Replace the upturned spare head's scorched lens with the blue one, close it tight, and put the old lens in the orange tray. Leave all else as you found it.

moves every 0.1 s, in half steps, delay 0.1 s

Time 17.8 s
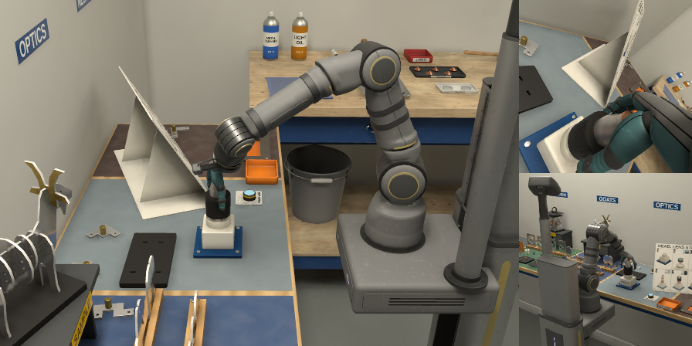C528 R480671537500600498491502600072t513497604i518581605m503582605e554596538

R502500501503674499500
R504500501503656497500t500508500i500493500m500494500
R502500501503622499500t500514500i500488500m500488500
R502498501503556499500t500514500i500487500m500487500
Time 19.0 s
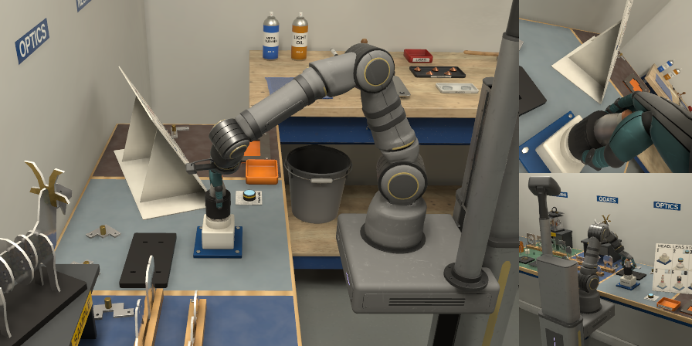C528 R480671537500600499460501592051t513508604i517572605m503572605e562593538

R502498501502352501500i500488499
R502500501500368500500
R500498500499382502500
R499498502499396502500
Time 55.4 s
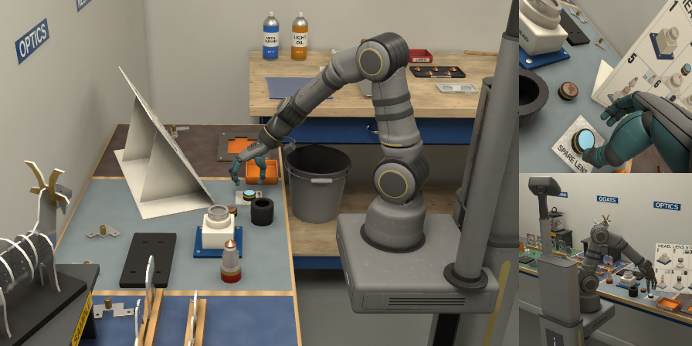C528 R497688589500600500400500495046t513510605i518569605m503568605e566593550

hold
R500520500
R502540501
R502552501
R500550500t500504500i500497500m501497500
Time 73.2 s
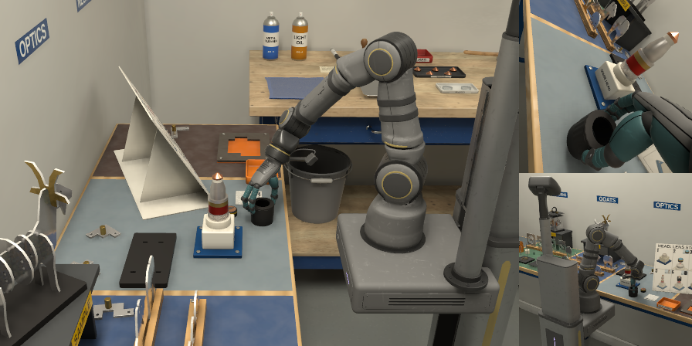C528 R506690563500600500420500439051t513508604i518572605m504571605e570591545

R498408499500478500500
R497378497500460500500
R493358496501444498500
R490348491501432498500
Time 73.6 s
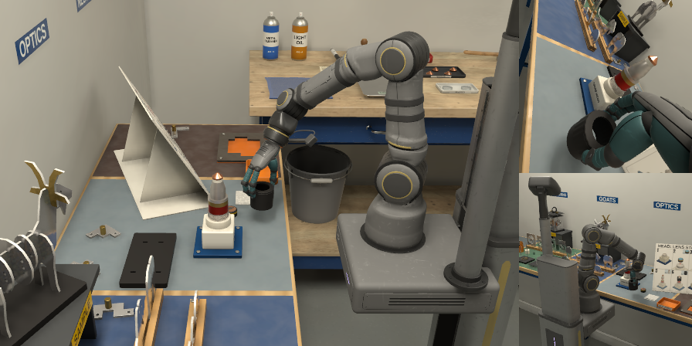C528 R505674563499600500431500427051t513508604i518572605m504571605e576590543

R485344487501424498500
R479346479501420498500
R470352469499416497500
R454366452499416497500
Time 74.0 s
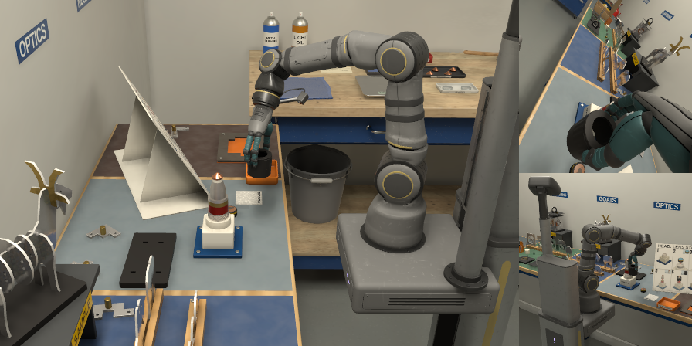C528 R502651560500600501465501406051t513508604i518572605m503571605e573591544

R438388436499414497500
R420424416500416500500
R407464403500418500500
R406510401500426500500
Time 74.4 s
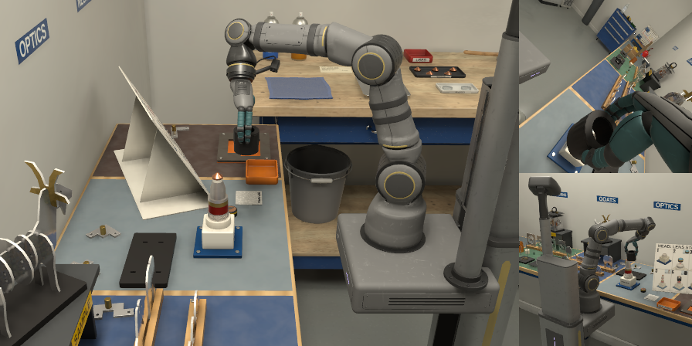C528 R492637550500600501508501400051t513508604i518572605m503571605e558595546

R415546410498434499500
R439568434498446499500
R463574459498454499500
R481564479499458502500
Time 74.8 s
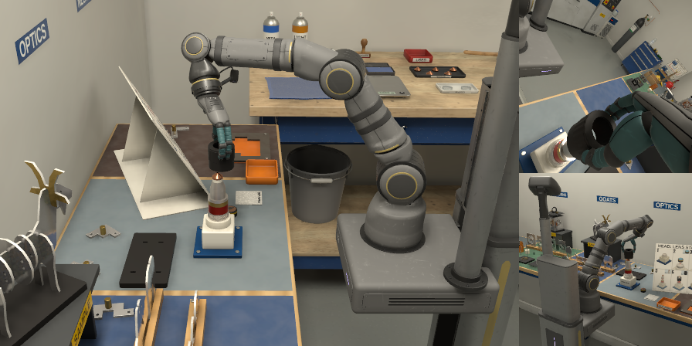C528 R481645539501600501539501408051t513508604i518572605m503571605e544602545

R492548493499460502500
R496530499499470502500
hold
R500506500
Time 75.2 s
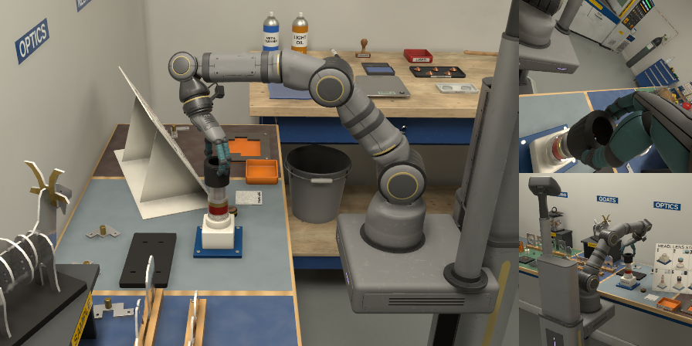C528 R480651538500600501554501416051t513508604i518572605m503571605e540605545

Rt500517498i500488499
hold
hold
hold
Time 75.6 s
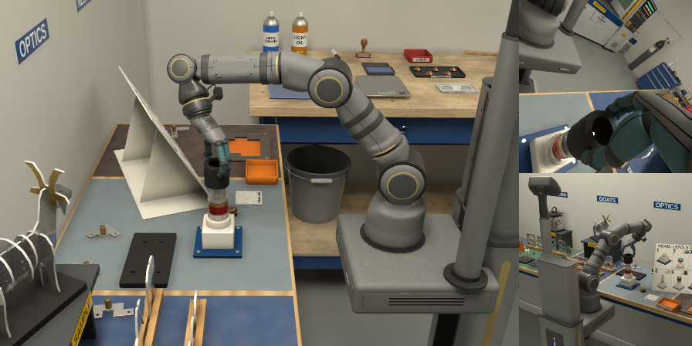C528 R480651537500600501556501417051t513508604i518572605m504571605e540605545

hold
R501498503
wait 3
R502514501501480498500
R503532499499462497500
R501554498499444497500
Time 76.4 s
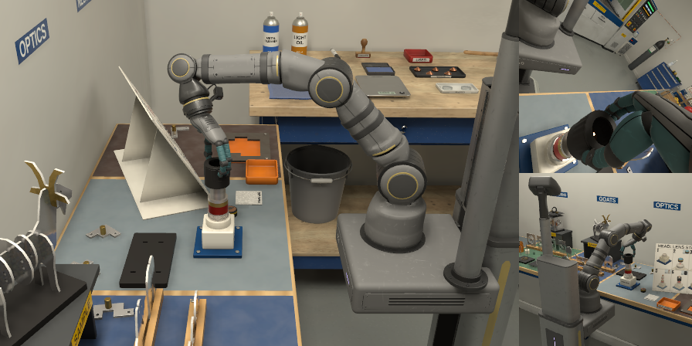C528 R480651538500600501557501418051t512508604i518572605m504571605e540605545

R501570498499438497500
R500576500501446498500
R500576500501460498500
R500564500500476500500
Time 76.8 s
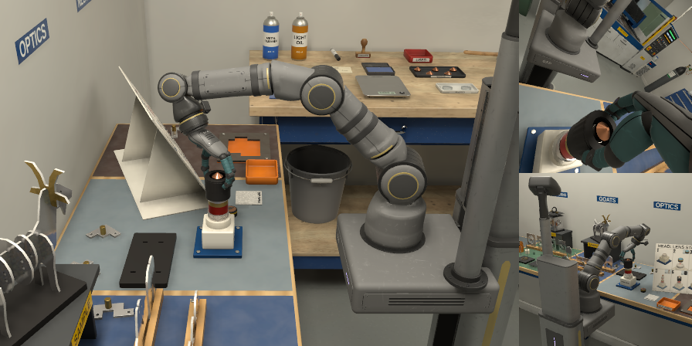C528 R480661537501600501578500437051t512508604i518572605m504571605e535610544

R502550501
R501530503
R502514501500498500500
hold
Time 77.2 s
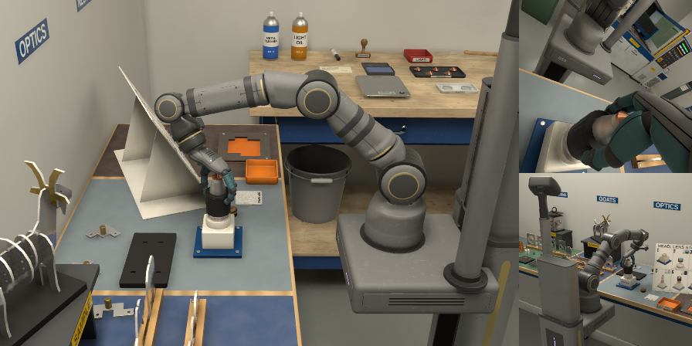C528 R480670537501600501584500446051t512507604i518571605m503571605e533611543

hold
R501502503499520502500
R501502503497542501500t502518498i499490499m501496500
R501502503497572501500
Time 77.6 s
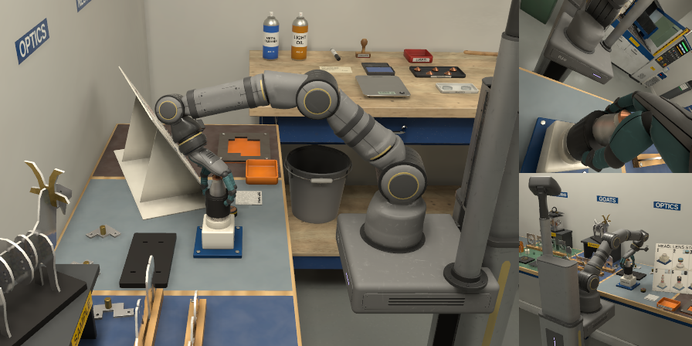C528 R480670537501600501582500443051t512507604i518571605m504571605e533611543

R501502503499596502500
R501502503500624500500
R502500501500646500500
R502500501500662500500
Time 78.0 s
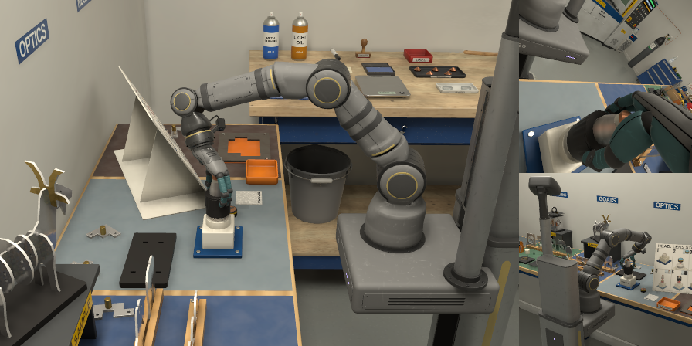C528 R480670537500600501537501407052t511507604i518571605m504571605e542604546

R500500500498670499500
R502500501498672499500
R502502501498672499500t504518499m500495500
R502502501500662500500
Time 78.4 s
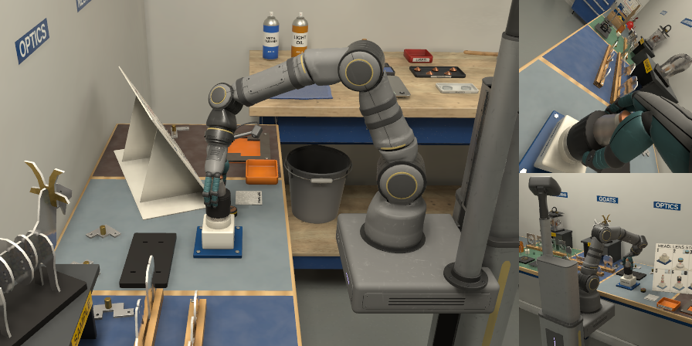C528 R480670537500600501463501407052t512507604i518571605m504571605e555596544

R501502503500652500500
R502502501499636502500
R502502501499618502500
R502502501499602504500
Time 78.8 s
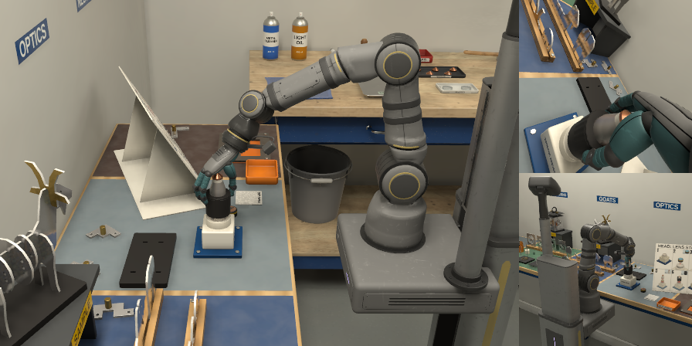C528 R481670538502600501405502467051t513508605i517573605m504572606e574590539

R501502498499592504500
R501502498499588502500t502516498i499487500m500493499
R499502497499590502500
R499502497499592502500
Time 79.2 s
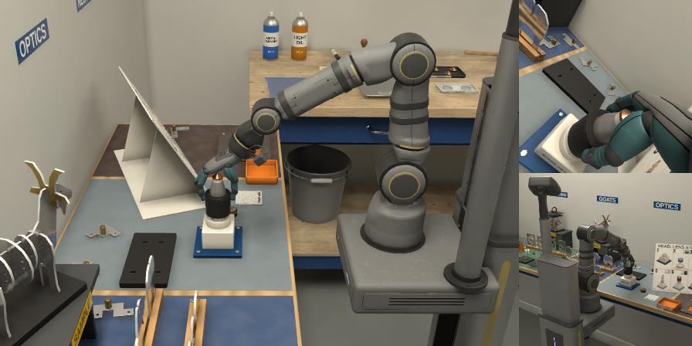C528 R481670538502600500401502514051t513509605i517573605m503573605e578590538

R498502499501596503500
R497502501501614503500
R496502501502636501500
R496500501503656503500
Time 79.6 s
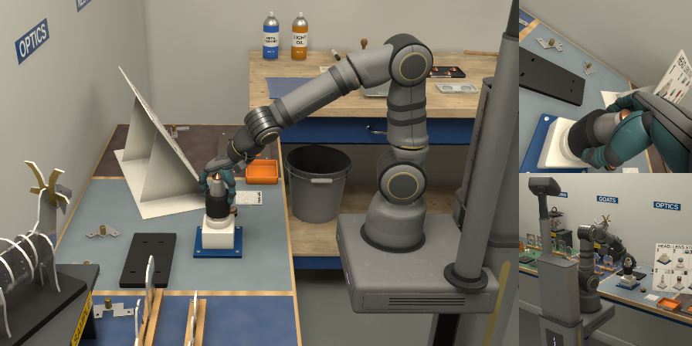C528 R481670537502600499423502564051t514509605i517573605m503572605e572591537

R497500501504668501500
R497500501504672501500
R499502502504672501500
R499502502503672499500
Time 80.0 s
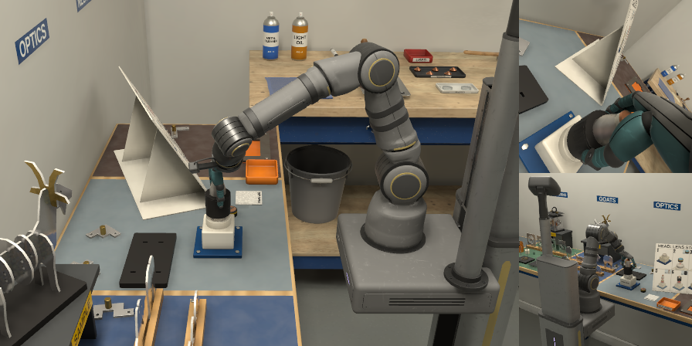C528 R481670537500600499487501599051t513507604i517572605m503571605e559594536

R500502500503670499500t501515499i500490500m500496500
R500502500503646499500t500506500i500496500m500498500
R500502500503614499500t500499500i500501500m500501500
R500502500501572498500i500501500m500501500
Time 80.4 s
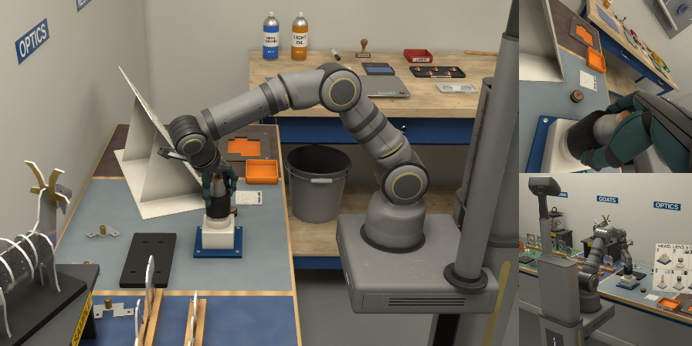C528 R481670537499600500570501571053t512506604i517572605m503572606e539606535

R499502502501540498500t501499500i500502500m500502500
R499500502t501498500i500502500m500502500
Rt501495500i500504500m500505500
Rt500492500i500507500m500508500
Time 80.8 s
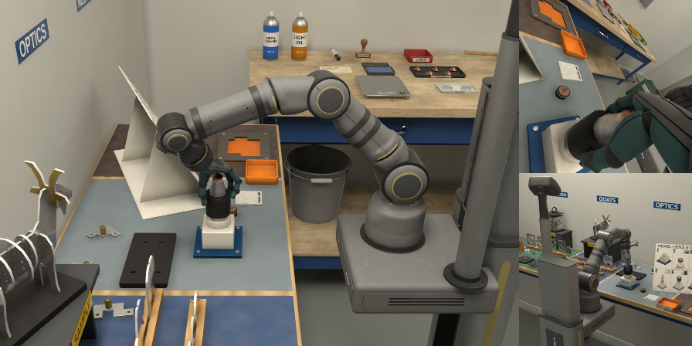C528 R481670537500600500581500558057t513504604i517575605m503574606e536608535

hold
Rt500496500
R500500500500490500500t500499500i501501500
R500500500500446500500
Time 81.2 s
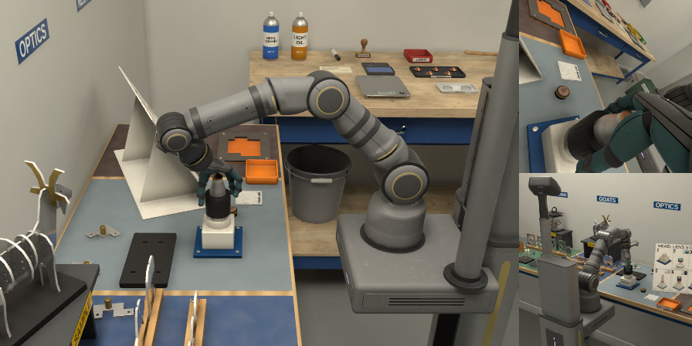C528 R480670537500600500581500559071t513497604i517581605m503581606e536609535

R499500502500398500500e556454503
R502498501498358499500
R501496503500338500500
R502496501500330500500
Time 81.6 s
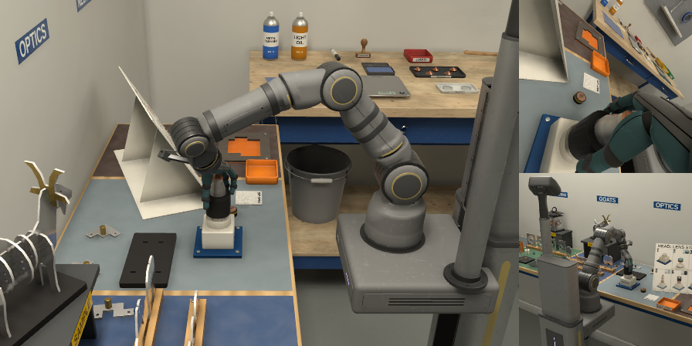C528 R480671538500600499534501594071t513497604i518581606m503581606e545601535

R500498500502328501500
R503498499502328501500
R503500499502332501500
R503500499502346501500
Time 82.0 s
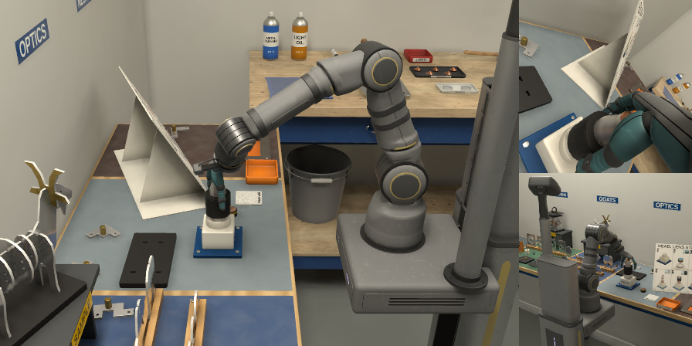C528 R480670538500600499458501591071t513497604i518581606m503581606e560594536

R502500501500362500500
R500498500500376500500
R499498502499390502500
R497496503499402504500
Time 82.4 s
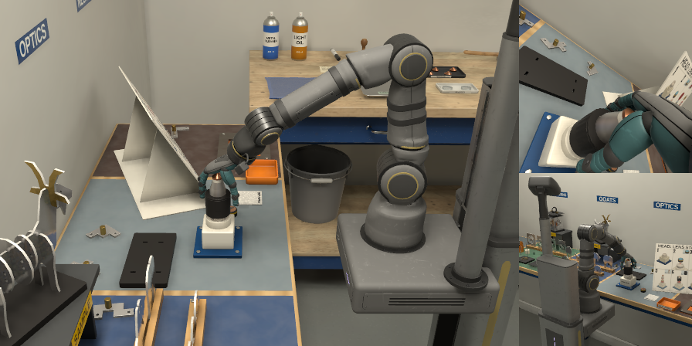C528 R481671537502600499406502533071t513497604i518581606m503581606e577590537

R496496505501408504500
R494496504501410504500
R495498503501406503500
R495498503499400504500
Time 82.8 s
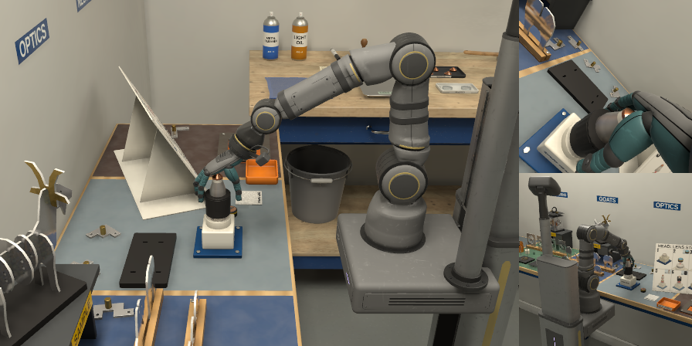C528 R481671538502600500401502486071t513497604i518581606m503581606e577590539

R494496500499392504500
R494496498497374503500
R494496498497356503500
R496496499497340503500
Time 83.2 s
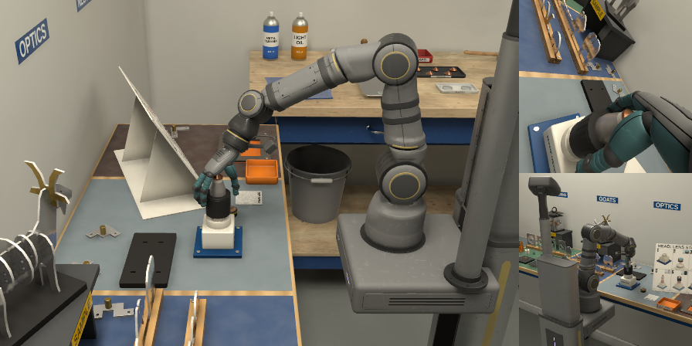C528 R481671538502600501420502440071t513497604i518581606m503581606e571591540

R497498501497332503500
R499498502497328501500
R501500503498328499500
R501500503499328497500
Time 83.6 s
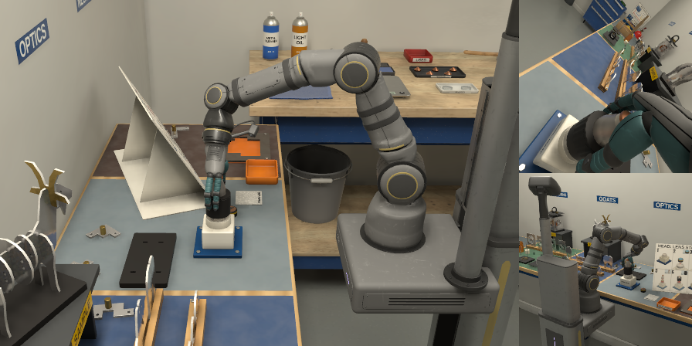C528 R480670537500600501494501400071t513497604i518581606m503581606e553597544

R501500503499332497500t500503500i500499500m500498500
R501498503499358497500t500508500i500493500m500493500
R499498502499398497500t500512500i500489500m500488500
R500498500498478499500t500512500i500489500m500488500
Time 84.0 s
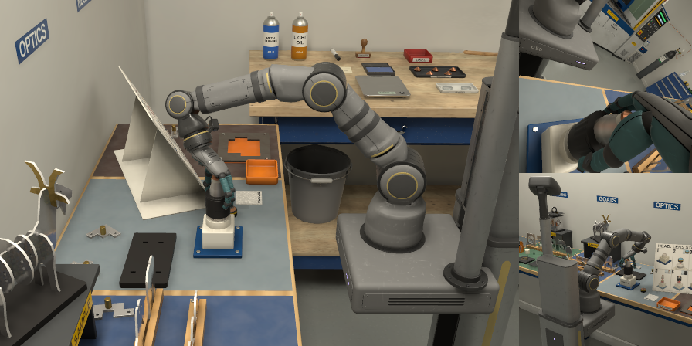C528 R481670538500600500575500434058t513504605i518575606m503575606e535609545

R500500500500558500500t500511500i500489500m500489500
R500500500500622500500t499504500i500499500m500501499
R499498502500654500500t500511500i499496500m500500499
R499498502500668500500t501518499i499492500m500498499
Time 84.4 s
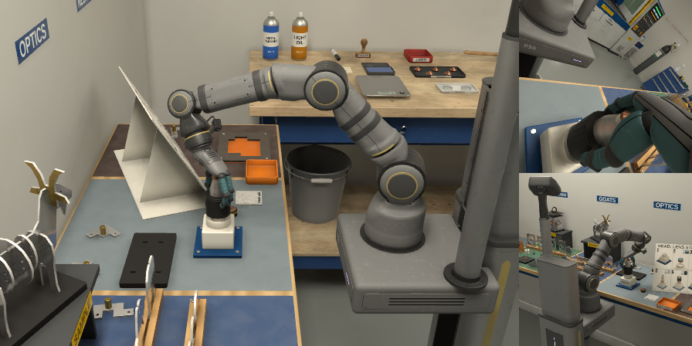C528 R481670537500600501543501410053t512506605i518572606m503572605e541605546

R500498500498672499500t502517499m500496500
R500498500498674499500t502517498i499489499m500494499
R502498501497672501500
R502498501499664502500t503517498
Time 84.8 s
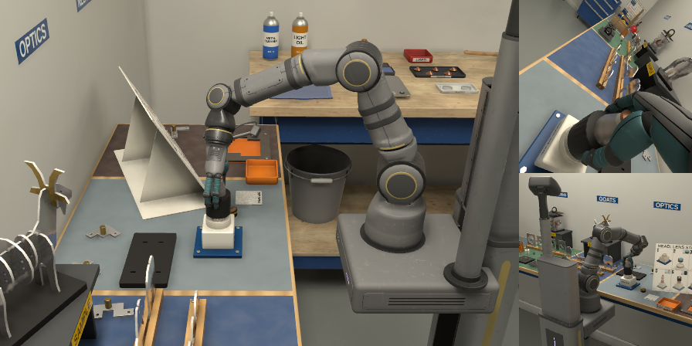C528 R480670537501600501456501410051t512507605i518571606m503571605e559594543

R501498503499654502500
R501500503500638500500
R502498501499620502500
R500498500499602502500
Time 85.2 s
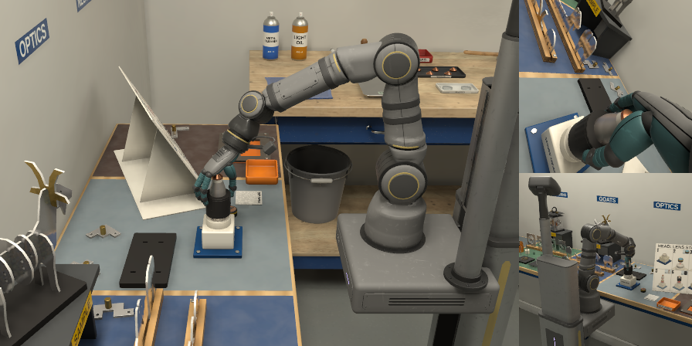C528 R481671538502600500406502466051t513509605i518573605m503572605e574590540

R500498500499592502500
R499498497499586502500
R499498497501588503500t501514498i499487499
R498498499501590503500
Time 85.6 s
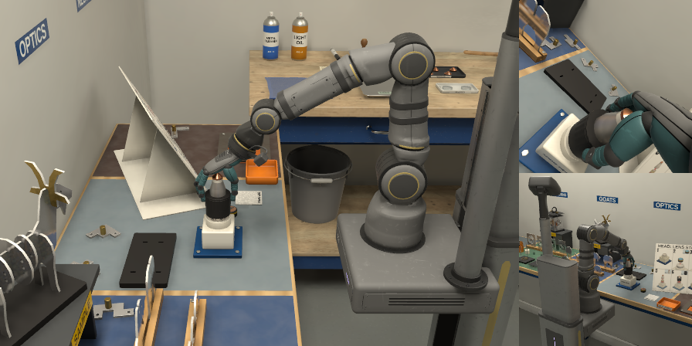C528 R481671537501600499401502513051t513509604i518573605m503572605e578590538

R498498499504592501500
R497498501504610501500
R497498501504632501500
R497498503504654501500
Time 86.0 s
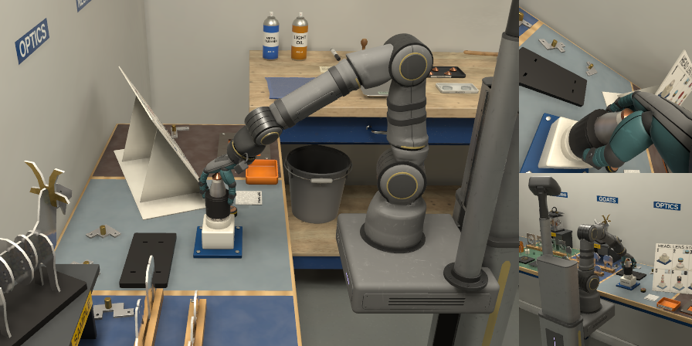C528 R481671537501600498416502554051t513509604i517573605m503572605e575590537

R497496503504666501500
R497496503504672499500
R499498502504672499500
R499498502504672499500t500516499i500489500m501495500
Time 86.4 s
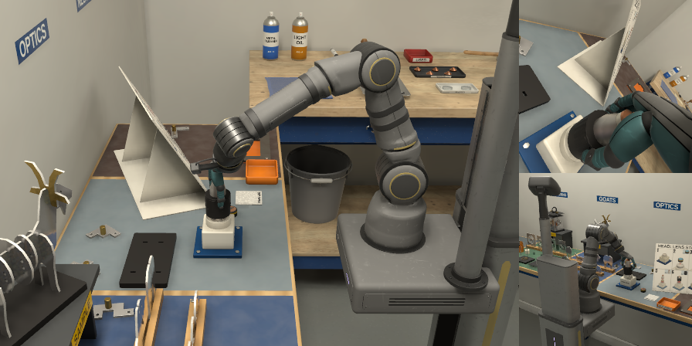C528 R481671537500600498485502599051t513508604i517572605m503571605e559594537

R500498500503672497500t500515499i500490500m501496500
R500498500503650497500t500507500i500496500m500498500
R500498500501616496500t501500500i499501500m499500500
R502498501501574498500t501499500i499501500m499501500
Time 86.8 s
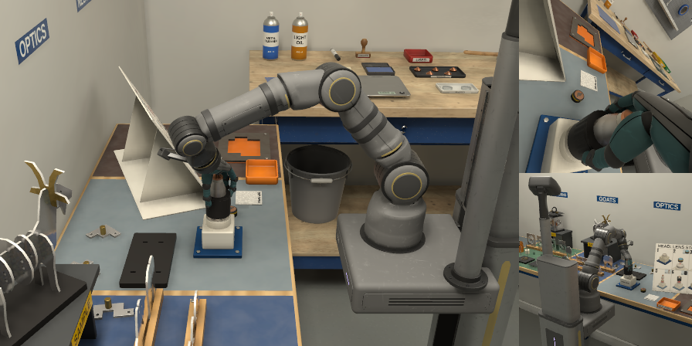C528 R480671537500600500565501576052t512507604i518572605m503571605e541604535

R501498503501540498500t501498500i499502500m500502500
Rt501498500i500502500m500503500
Rt501497500i500504500m500504500
Rt501491500i500508500m500508500
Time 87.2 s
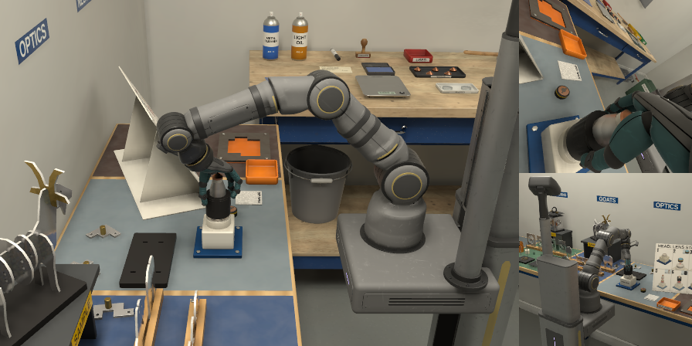C528 R481670537500600500581500558058t513504604i517575605m502574605e536609535

Rt500492500i500506500m501507500
Rt500495500
R500500500500492500500t499500500
R500500500499450502500t500501500
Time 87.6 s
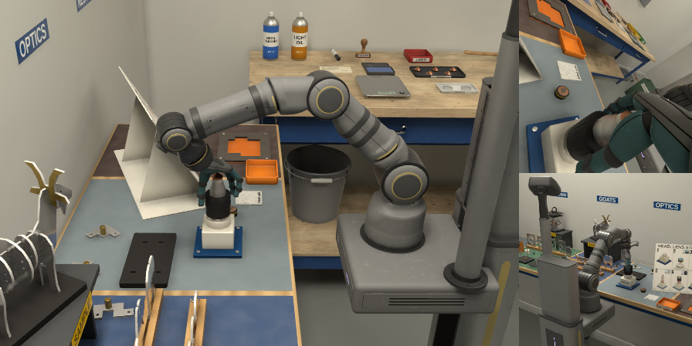C528 R481671538501600500581500558072t513496604i517581605m503581605e536609535

R500500500499402502500
R500498500499360502500
R500496500500340500500
R500496500502332501500
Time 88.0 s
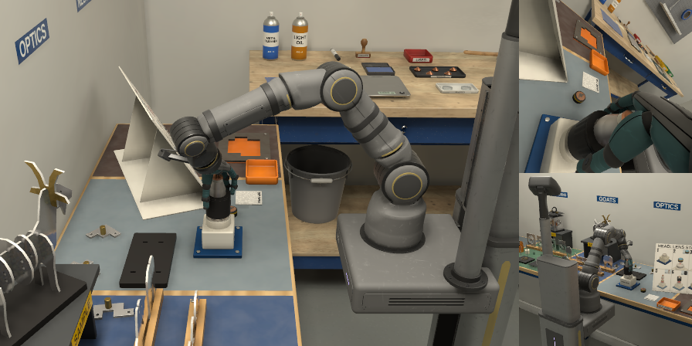C528 R480671538499600499536501593071t513497604i517581605m503581605e545601535

R500498500502328501500
R500498500502328501500
R502500501502330501500
R503500499502344501500
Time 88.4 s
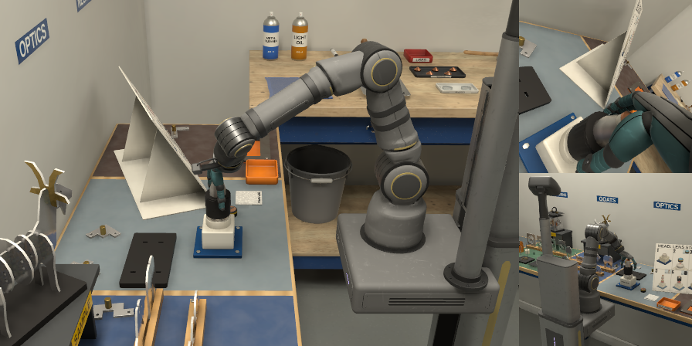C528 R480670538500600499460501592071t513497604i517581605m503581605e560594536

R503500499502360501500
R503500499500374500500
R499498502499390502500
R497496503499400502500
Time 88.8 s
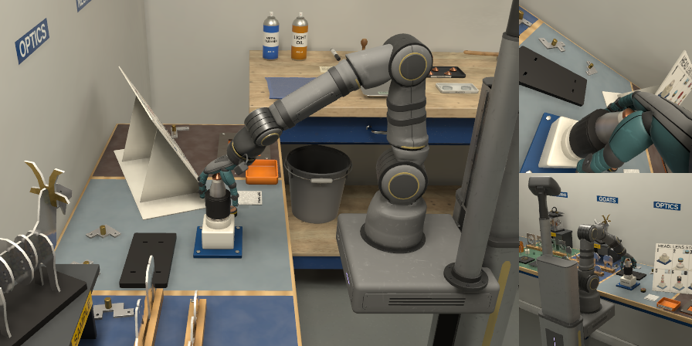C528 R481671537502600499406502534071t513497604i517581605m503581605e577590537

R494496504501408504500
R494496504501410504500
R495498503501408504500
R495496503499402504500
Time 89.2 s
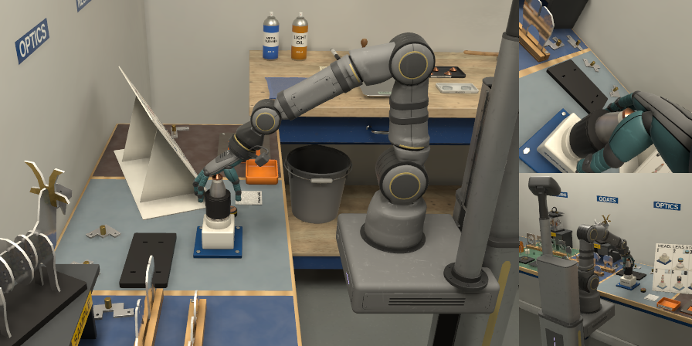C528 R481671538502600500401502488071t513497604i517581605m503581605e577590539

R496496499499394504500
R494496498499376504500
R494496498499356504500
R496498501497340503500
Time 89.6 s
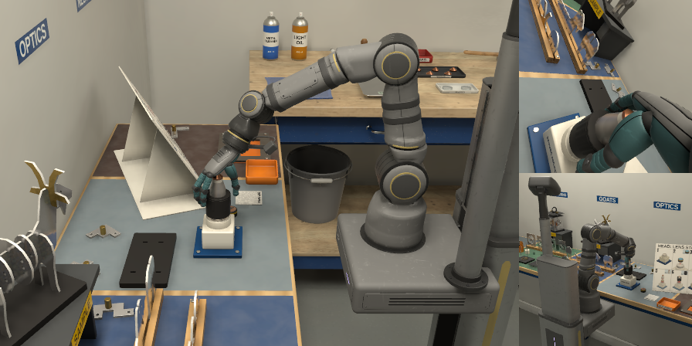C528 R481671537501600501419502442071t513497604i517581605m503581605e571591540

R497498501497332501500
R499500502497328501500
R502500501498328499500
R501500503498328499500
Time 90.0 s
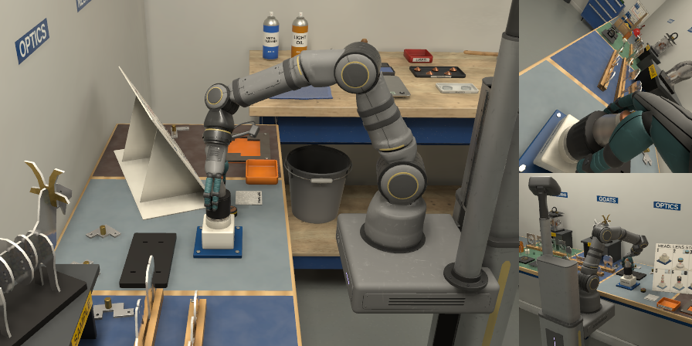C528 R480670537499600501503501400071t513497604i517581605m503581605e548599544

R501500503499330497500t500502500i501499500m500498500
R501500503499354497500t500508500i501494500m500493500
R500498500499392497500t500513500i500489500m500488500
R500498500498470499500t500512500i500489500m500488500
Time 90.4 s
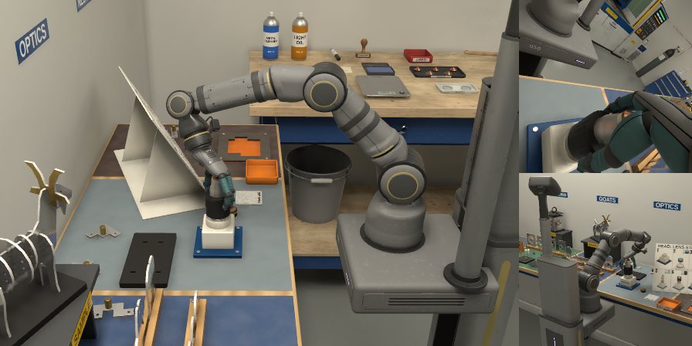C528 R481671537500600500574500433058t513504604i518575606m503575605e535609544

R500498500500552500500t500511500i500489500m500489500
R500500500500616500500t499504500i500499500m500501500
R499498502500652500500t500511500i499496500m500499500
R499498502498668499500t501518499i499492500m500497499
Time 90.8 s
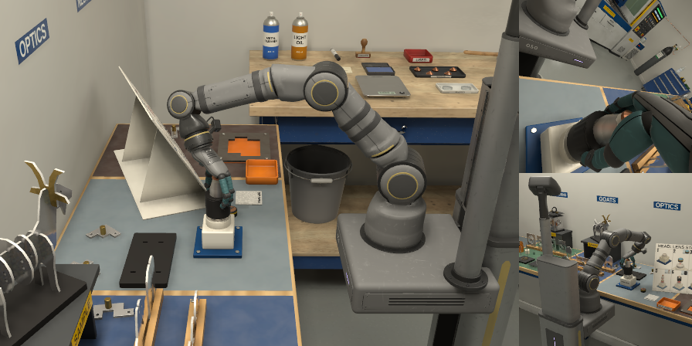C528 R480671537499600501545501411053t512506605i518572606m503572606e541605545

R499498502498672499500
R502498501498674499500t502518498i499490499m500494499
R502498501498672499500t503518498
R502498501498664499500i499490499
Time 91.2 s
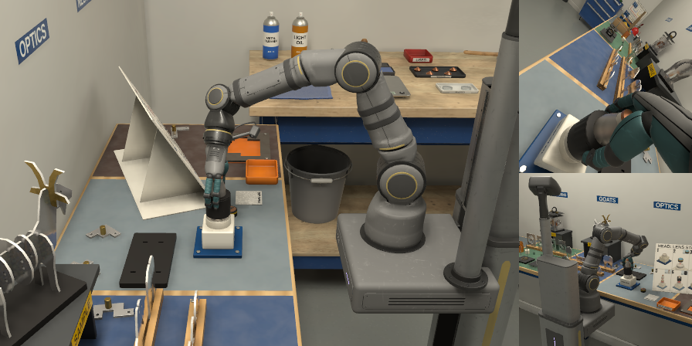C528 R480671537500600501458501409051t512507605i518571605m503571605e558594543

R501498503499654502500
R502500501499640502500
R502498501499620502500
R500498500499604502500
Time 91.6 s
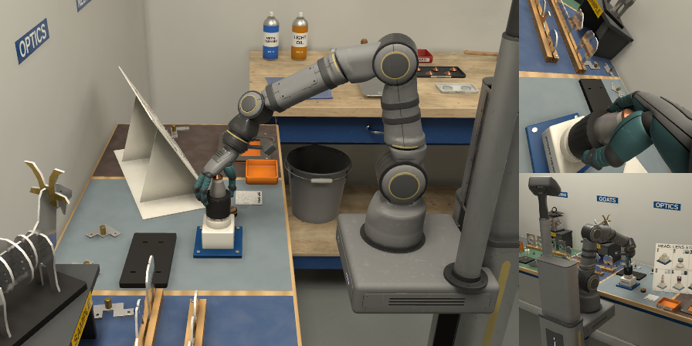C528 R481671538502600500407502464051t512509605i518573605m503572605e573590540

R500498500499590502500
R499498497501586503500t502515498i500487499
R499498497501584503500
R499498497501586503500
